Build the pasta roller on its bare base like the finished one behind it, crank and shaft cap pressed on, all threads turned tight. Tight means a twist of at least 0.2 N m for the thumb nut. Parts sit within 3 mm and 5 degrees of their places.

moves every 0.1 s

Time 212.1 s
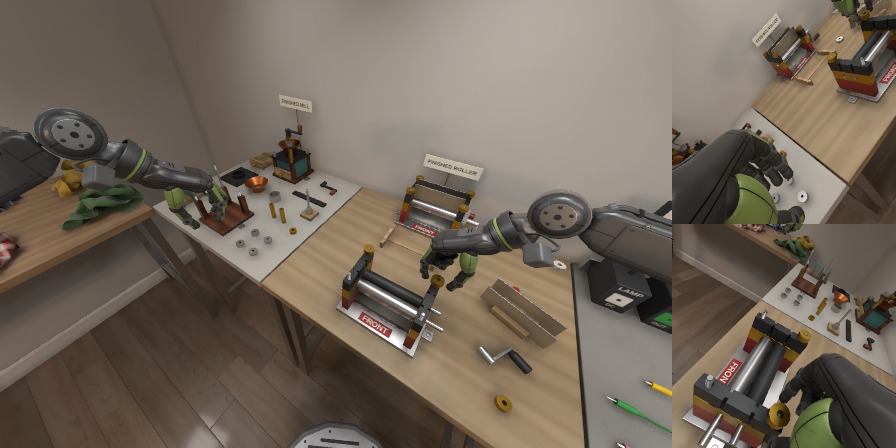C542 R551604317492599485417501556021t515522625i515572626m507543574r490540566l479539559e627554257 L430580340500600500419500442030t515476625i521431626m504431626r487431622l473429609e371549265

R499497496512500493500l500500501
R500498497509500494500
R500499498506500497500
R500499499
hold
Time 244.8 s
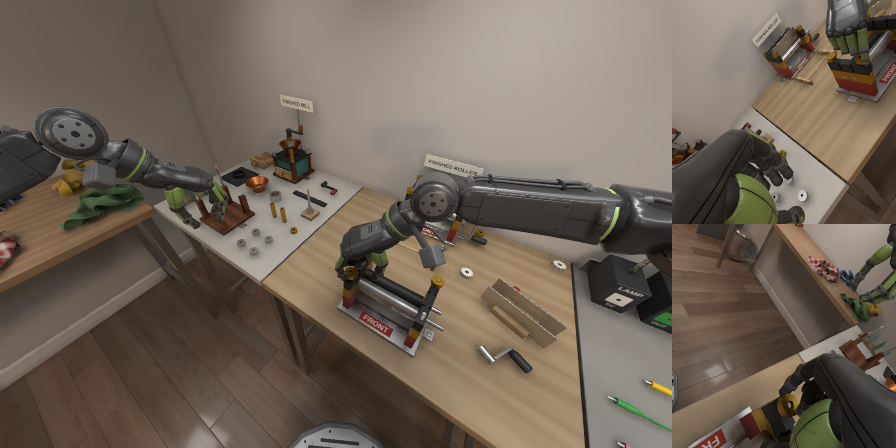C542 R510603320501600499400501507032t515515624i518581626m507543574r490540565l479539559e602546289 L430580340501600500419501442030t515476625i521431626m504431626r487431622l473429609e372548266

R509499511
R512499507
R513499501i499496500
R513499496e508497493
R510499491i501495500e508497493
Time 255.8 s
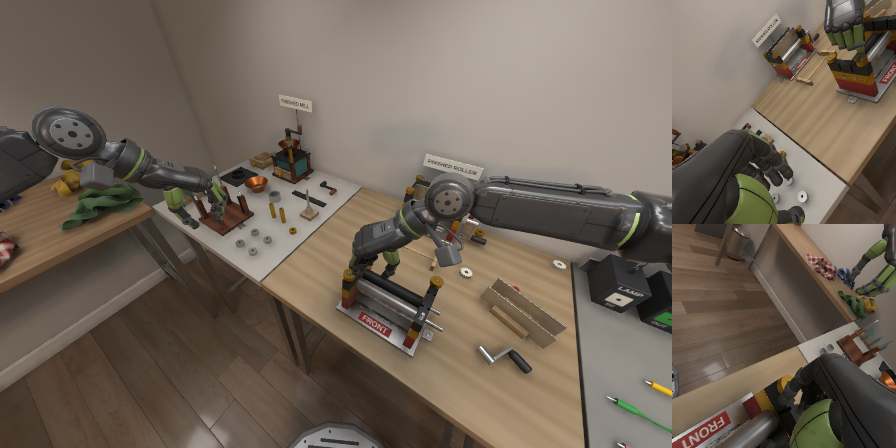C542 R516604320500600500400500508026t515515624i516568624m507543574r490540565l479539559e606547286 L430580339500600500419500442030t515476625i521431626m504431626r487431622l473429609e371548265

R498500493i500511501
R496500493i500513501
R495500492i499515501
R493501493i499517501
R491501495i499519501
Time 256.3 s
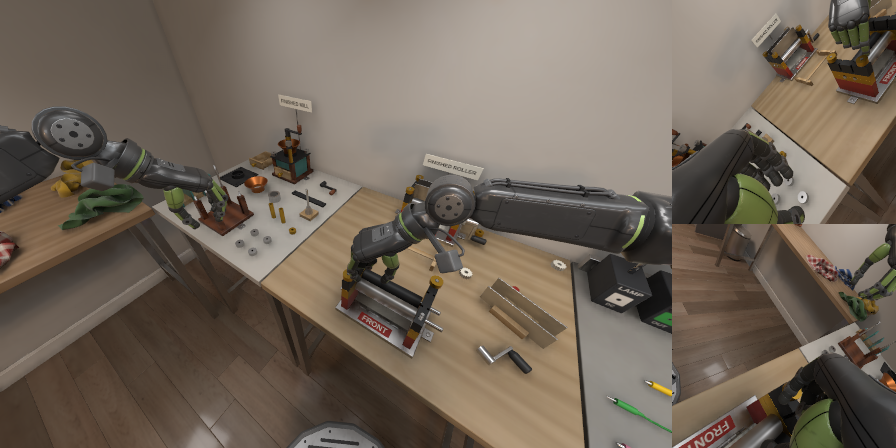C542 R515604318500600500400500508026t515515624i516570624m507543574r490540565l479539559e606547286 L430580340500600500419500442030t515476625i521431626m504431626r487431622l473429609e370548265

R491500498i499520501
R492500502i498519500
R492500505i497520499
R500499500500500500500i497521499
R501499499i496522499
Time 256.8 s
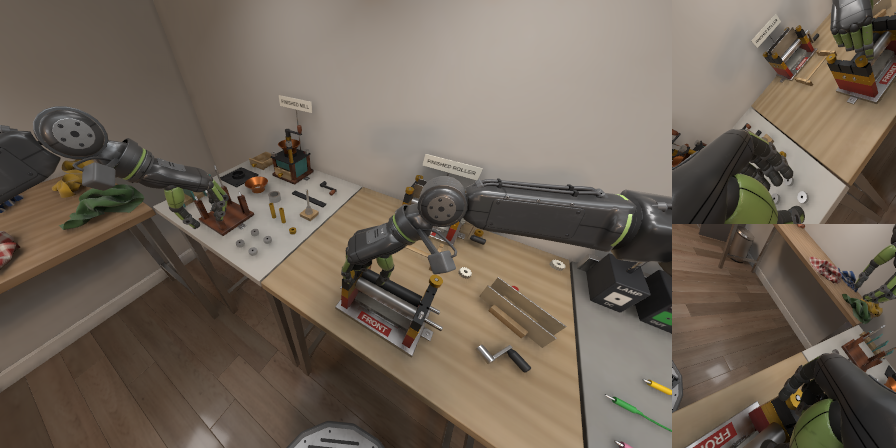C542 R513604317500600499400500507032t515515624i517580626m507543574r490540565l479539559e605547287 L430580340500600500419500442030t515476625i521431626m504431626r487431622l473429609e370548266

Ri496516498
hold
Ri500492501
Ri502486501
R501499498t500502500i502494501
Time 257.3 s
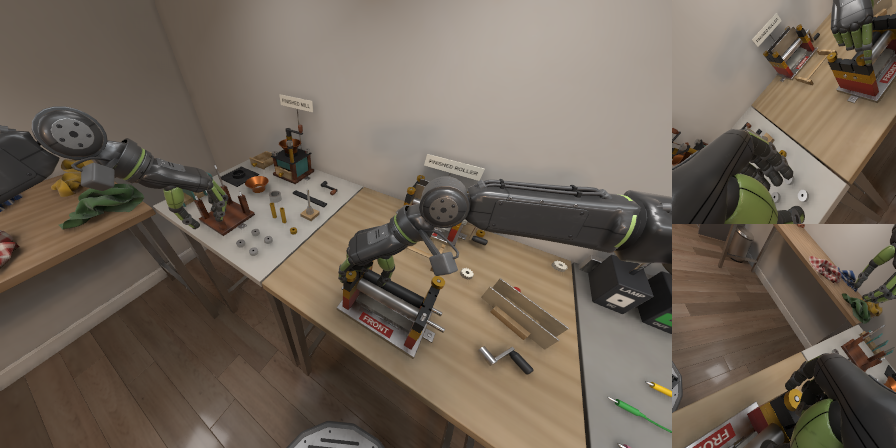C542 R513604317501600499400501507037t515515624i514589625m507543574r490540565l479539559e605547286 L430580339500600500419500442030t515476625i521431626m504431626r487431622l473429609e371548265

R494499499i501497501
R485499500t500507500i500494501m500500499r500500499l500501499
R483499505t501511499i501489500m500500497r500500497l501500497
R486499511l501500497
R492499510t500497500i500497499m499500502r500500502l500500501
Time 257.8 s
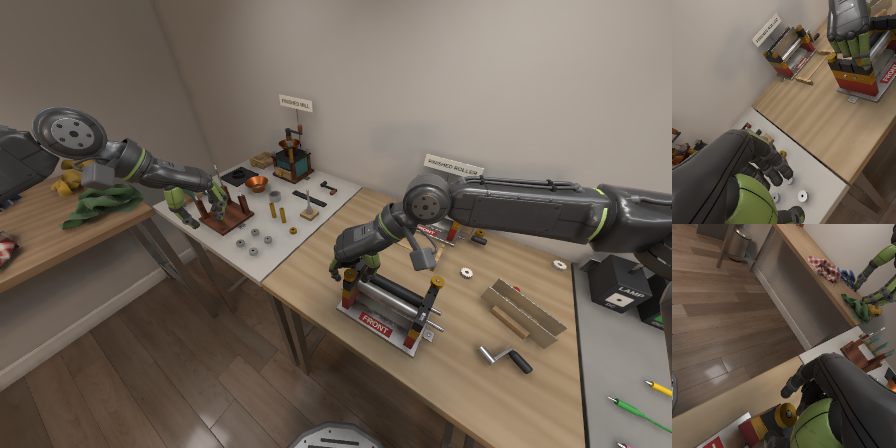C542 R507604319501600499400501507021t516525624i516577626m507543571r491540563l479539557e599547291 L430580340500600500419500442030t515476625i521431626m504431626r487431622l473429609e371548265

R498499503501500501500t499493501i499499500r500500502l500500502
Ri499499500
Rr499500501l500500501
hold
R501499499r500500501
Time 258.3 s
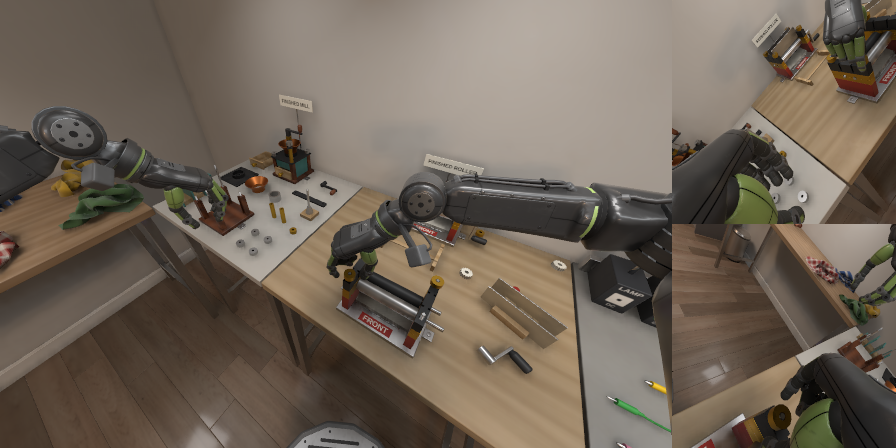C542 R506604321500600500400500507027t515518624i515576625m506543574r490540566l479539559e599547292 L430580340500600500419500442030t515476625i521431626m504431626r487431622l473429609e371548265

hold
R502499499
hold
hold
hold
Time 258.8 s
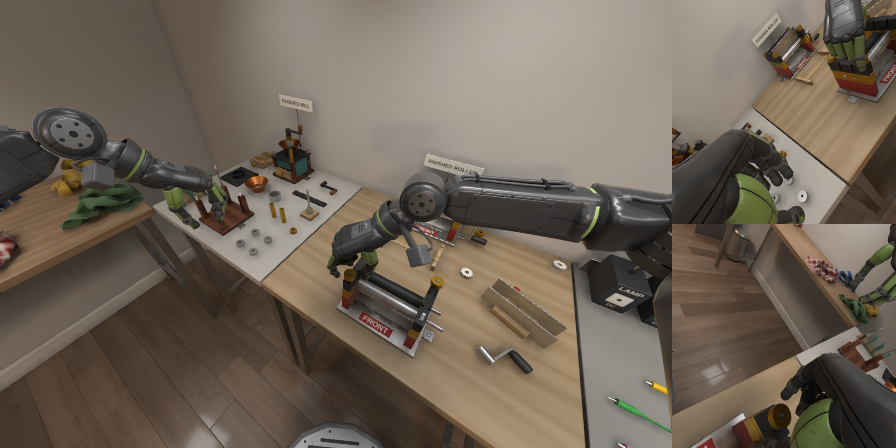C542 R506604321500600500400500507027t515518625i515576625m506543574r490540566l479539560e599547291 L430580340500600500419500442030t515476625i521431626m504431626r487431622l473429609e371548265

R500499500500501500500
R499499501
R500499501
hold
hold
R501499498t500505500i500495500
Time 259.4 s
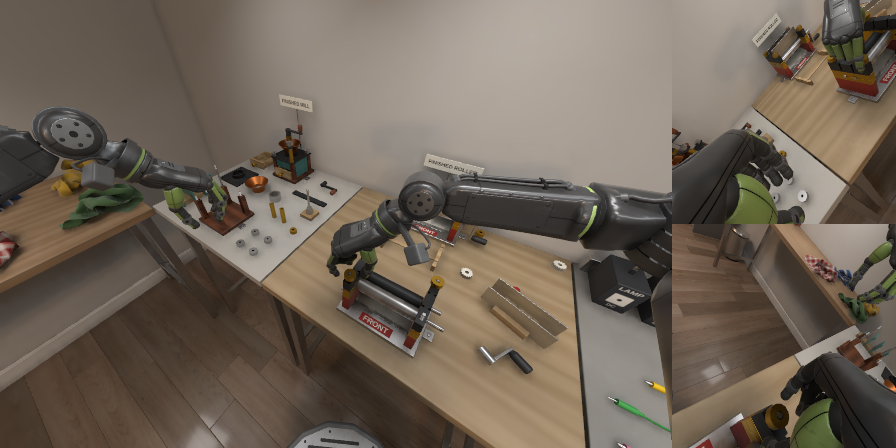C542 R506604321500600500400500508027t515518625i515576625m506543574r490540566l479539560e599547292 L430580340500600500419500442030t515476625i521431626m504431626r487431622l473429609e371548265

R501500497
Rt500505500i500495500
Rt500505500i500495500
Rt500504500i500495500
Rt500504500i500495500
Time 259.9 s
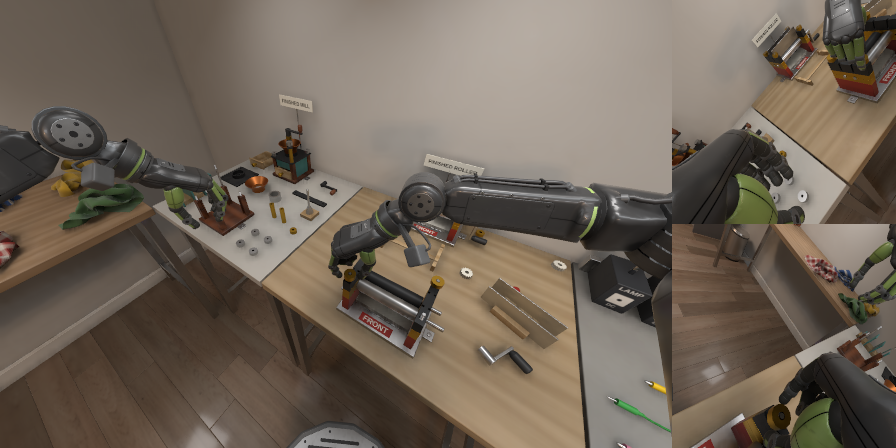C542 R506604321500600500400500508016t515525625i515569626m506543574r490540566l479539560e599547292 L430580340500600500419500442030t515476625i521431626m504431626r487431622l473429609e371548265

Rt500505500i500495500
Rt500505500i500495500
Rt500505500i500497500
R501499499500501500500t500505498i500494498
R501499499500506500500t501514495i502486495m500500497r500500497l500501498
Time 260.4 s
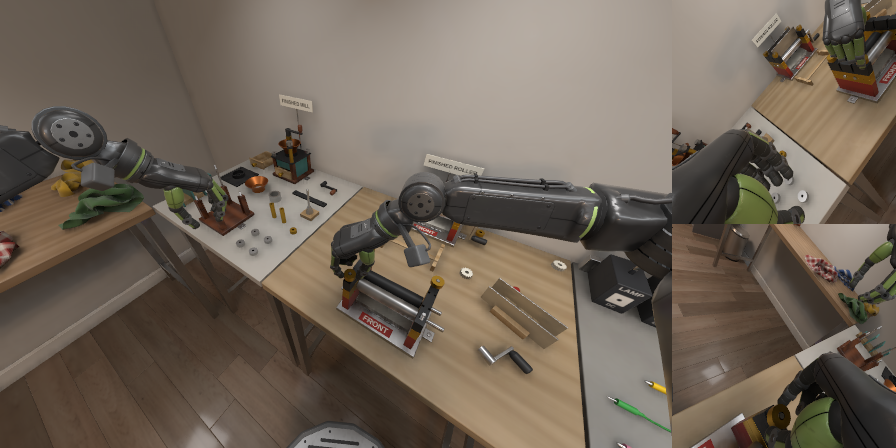C542 R506604321500600499400500509011t515528625i515566626m506543574r490540566l479539560e599547292 L430580340500600500419500442030t515476625i521431626m504431626r487431622l473429609e371548265

R501499499500512500500t502522492i503478492l501500497e502489497
R501498499500516500500t502523492i503477492m501500497l501500497
R501498499500516500500m500500497r500500497l501501497
R501498499500516501500t502518494i503481494m500500497l501500498
R501498499500516501500t503512497i502489497m500500497r500500497l500500498
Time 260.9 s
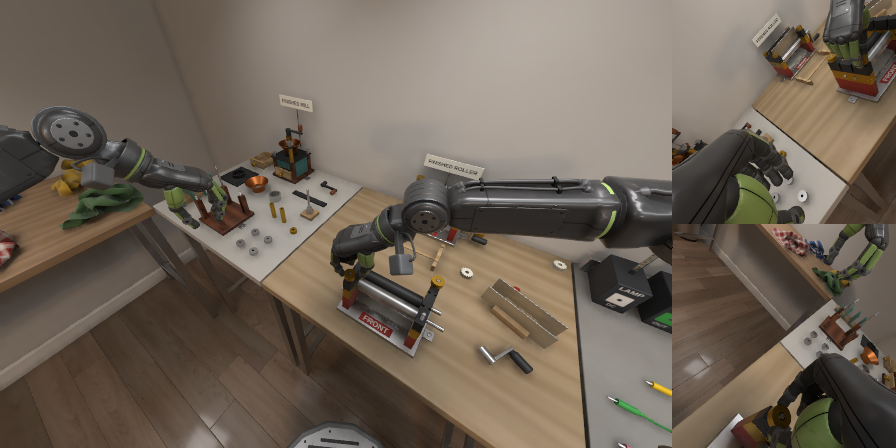C542 R506604321500600499406500535009t513530624i515563625m506543570r490540562l479540555e600541290 L430580340500600500419500442030t515476625i521431626m504431626r487431622l473429609e371548265

R501498499500516500500t504509498i501492498m500500497r500500497l500500498e497487499
R501498499500515500500t505511497i501490497m500500497l500500498
R501498498500510500500t506513496i502488496m500500497r499501497l500501498
R501499498t506516495i502485495m500500497l500501498
Rt506518494i503483494
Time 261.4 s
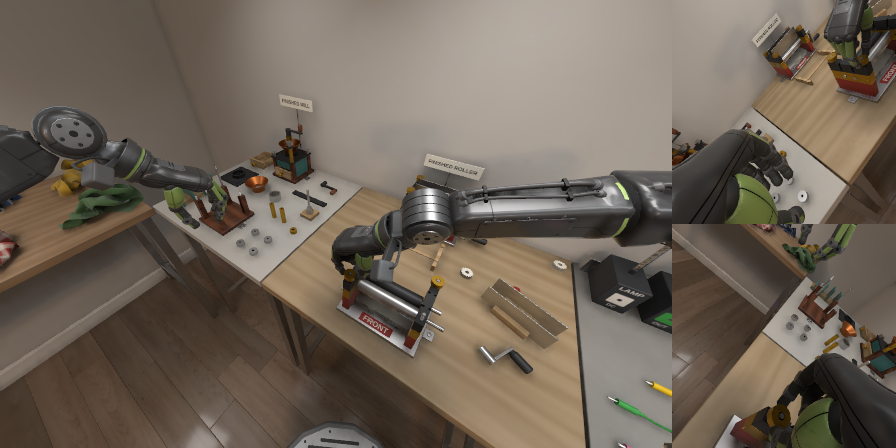C542 R506604321500600499415500553008t513530624i516564625m506543565r490541558l479540552e599537290 L430580340500600500419500442030t515476625i521431626m504431626r487431622l473429609e371548265

Rt506520494i502481493m500501498r500501499l500501499
Rt506522493i503479492
Rt507521493m500501499r500501499l500501499
Rr500501499
R501499498
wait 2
R501499498500507500500
R502499498500514499500
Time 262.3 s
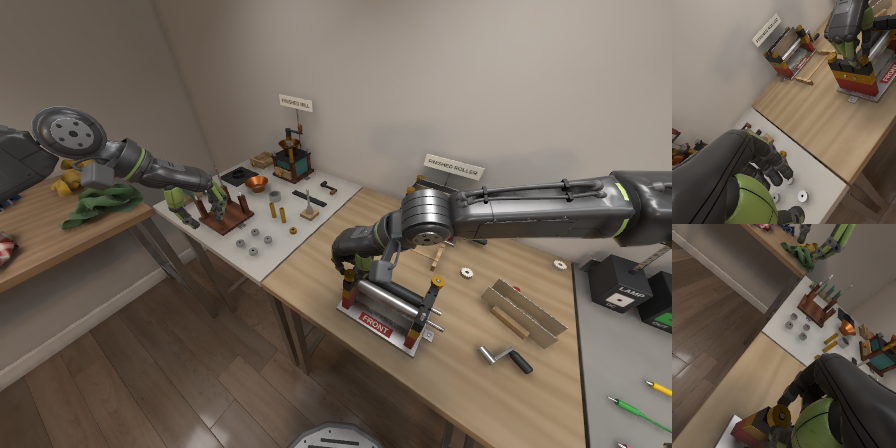C542 R506604321500600499417500556008t512531624i515563625m506545563r490542556l478542551e598537290 L430580339500600500419500442030t515476625i521431626m504431626r487431622l473429609e371548265

R502499499500516499500
R502499499500517500500t509521493r500501500
R502499499500517500500
R502499499501516500500
R502499499501510500500t511521492
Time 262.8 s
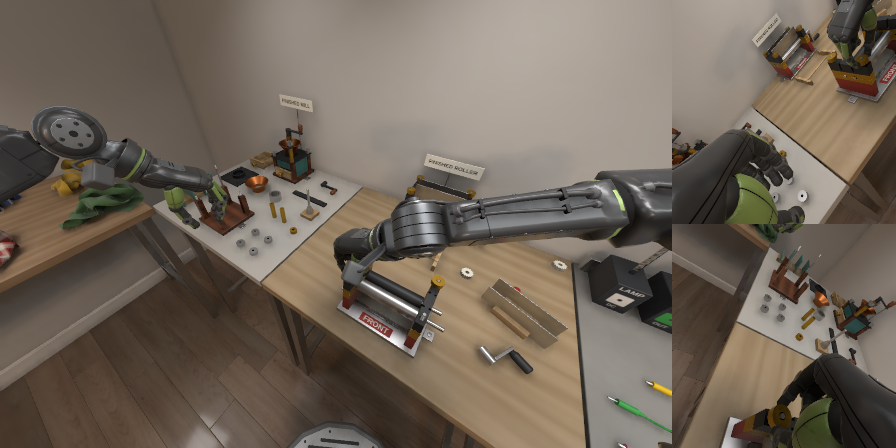C542 R506604321500600499437500578008t511531624i516563625m506545563r490543556l478542551e596537291 L430580339500600500419500442030t515476625i521431626m504431626r487431622l473429609e371548265

R502499499500504500500
hold
hold
R502499498500508500500t512522493e495494502
R503499498500514500500
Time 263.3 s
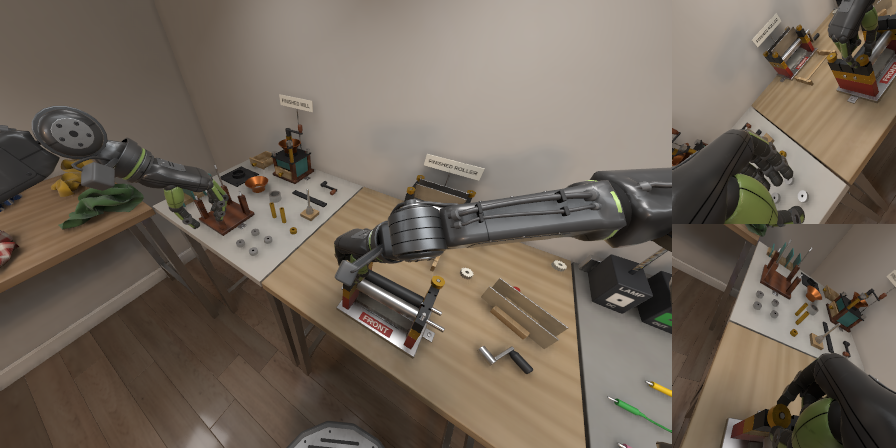C542 R506604321499600499443500582008t511531623i516564625m506545563r490543556l478542551e595536292 L430580339500600500419500442030t515476625i521431626m504431626r487431622l473429609e371548265

R502499498500511500500
hold
Rt513522492
R503499499
R503499499500502499500
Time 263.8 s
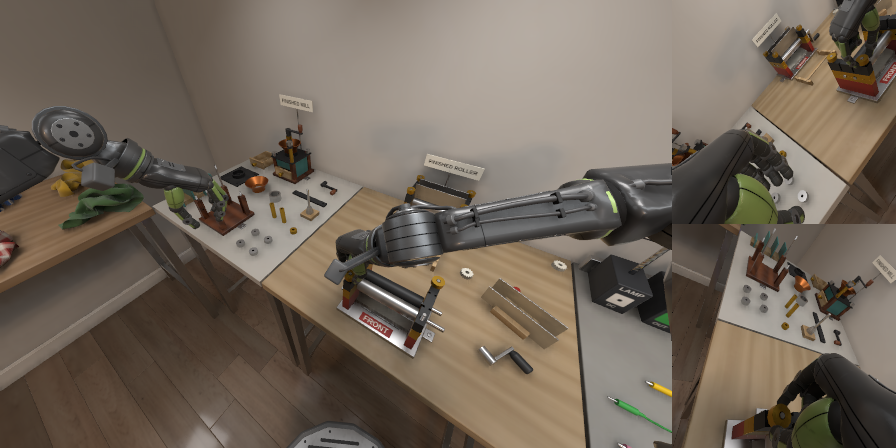C542 R506604321499600499450500587008t512531624i516564625m506545563r490543556l478542551e594536293 L430580339500600500419500442030t515476625i521431626m504431626r487431622l473429609e371548265

R502499498500508499500
R502499498500513500500
R502499498500510500500
Rt513522492i502479492
hold
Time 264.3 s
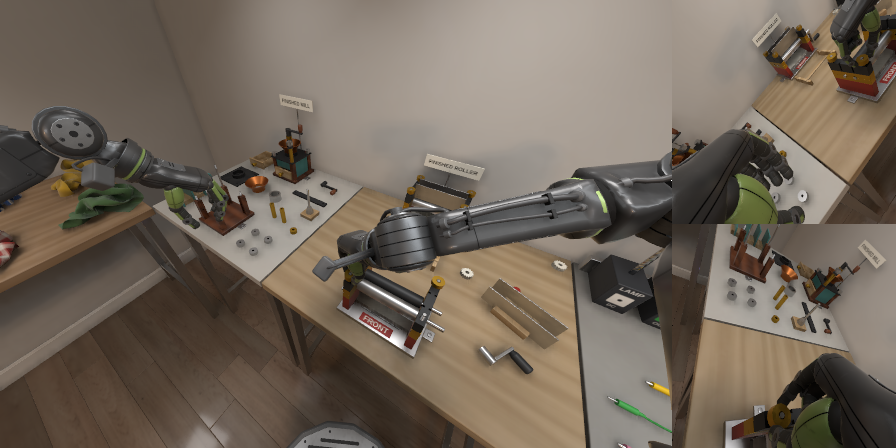C542 R506604320500600500461500592009t513531624i516564625m506545563r490543556l478542551e591535294 L430580339500600500419500442030t515476625i521431626m504431626r487431622l473429609e371548265

hold
R503499498500508500500
R502499498500513500500
R502499498500510499500
hold
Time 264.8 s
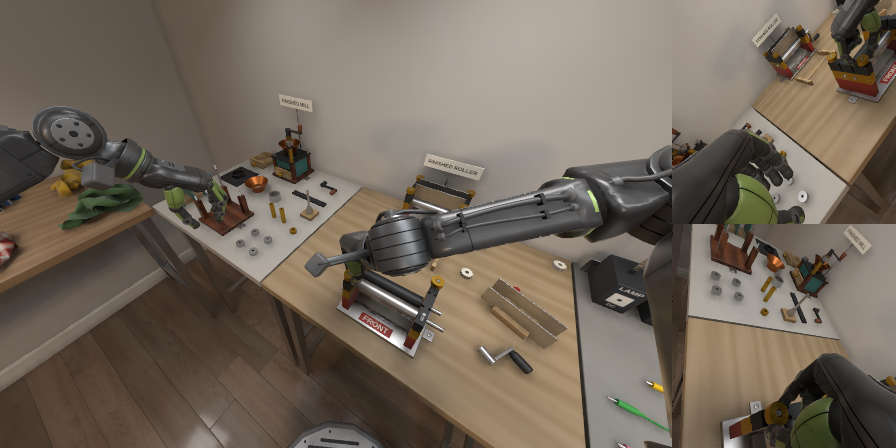C542 R507604321500600500473500596008t516532624i515564625m506545563r490543556l478542551e588535295 L430580339500600500419500442030t515476625i521431626m504431626r487431622l473429609e371548265

Rt509520493
hold
R500499499
hold
R499499498
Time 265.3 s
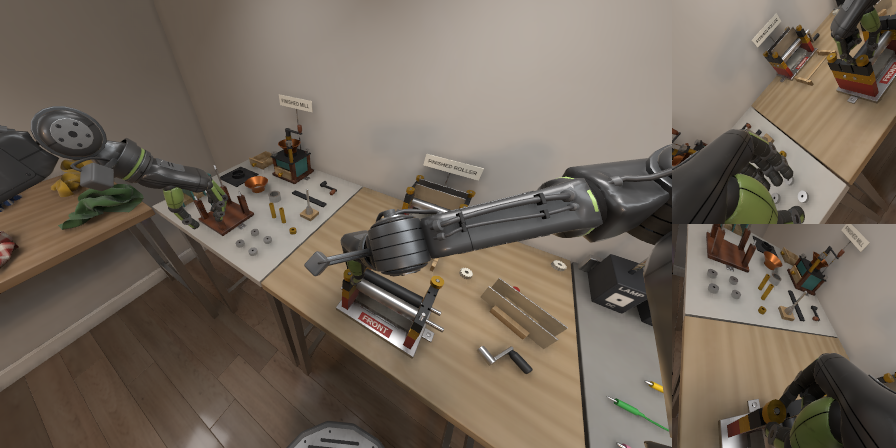C542 R507604321501600500473501596007t518532624i515564625m506545563r490543556l478542551e588535295 L430580339500600500419500442030t515476625i521431626m504431626r487431622l473429609e371548265

hold
Rt506517494i503483494
R497499497t502507498i501493498
R495499497t500499500i500501500
Rt501497500i500503500
R497499497t502496500i500504500
Rt500492500i500506500m500499504r500498503l500499503
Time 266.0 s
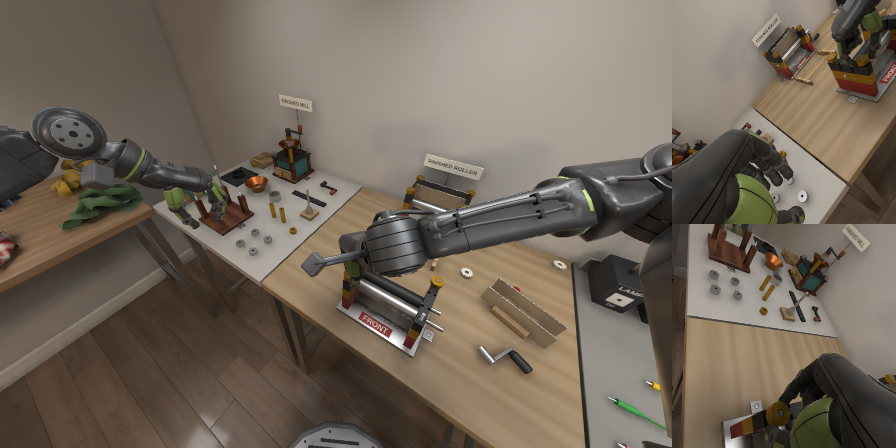C542 R506604320500600500473501596013t518529624i515568625m506545563r490543556l478542551e587535296 L430580339500600500419500442030t515476625i521431626m504431626r487431622l473429609e371548265

Ri500506500m500498507r500497504
Rt498495500i500504500m500499509r500498507l501498506
Ri500501500l500499504
Ri500499500m500501504r500500504l500500503
Rl500500502
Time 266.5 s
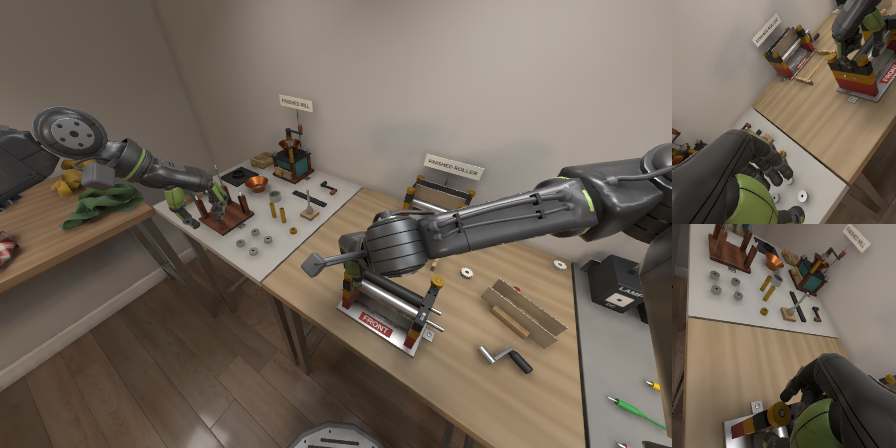C542 R506604320500600499473501596021t516522624i515573625m506543573r490541564l478540557e588535296 L430580340500600500419500442030t515476625i521431626m504431626r487431622l473429609e371548265

Rm500500502r500500502
R501498499r500500502
R503489499l501500501
R506477499i500499500l501499502
R517472505500504501500t500504500i501496500l501499501
R531473514500508501500t499500500i500499500
